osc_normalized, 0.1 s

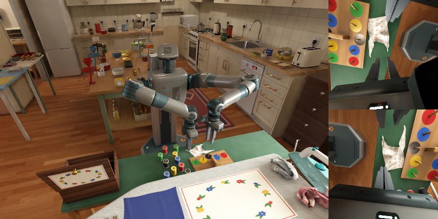R 563 -19 820, 0 0 -100, 100 -2 0, 2. L 560 129 838, -1 0 -100, -94 -33 1, 26. Base. Camera 1322 -366 1633, -82 21 -54, 27 96 -3

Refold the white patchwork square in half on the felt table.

[0.000, 0.000, 0.000, 0.000, 0.000, 0.000, 1.00, 0.010, 0.004, 0.000, 0.000, 0.003, -0.005, 0.59, 0.000, 0.000, 0.000]
